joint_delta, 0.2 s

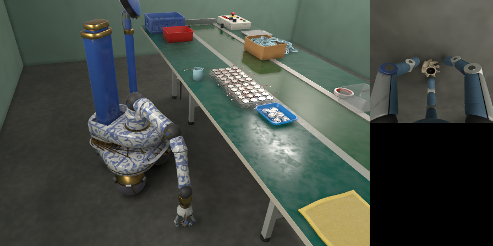R joints 17 94 -20 59 38 34 131, 523 -246 24, -1 1 -100, -100 0 1, 56, tips 0 -36 147, 32 18 147, -31 18 147. Torso joints 26. Camera 971 -1217 1415, -36 76 -55, 90 44 2

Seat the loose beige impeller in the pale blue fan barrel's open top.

R501504501496501497500501t500500500i500500500m500500500
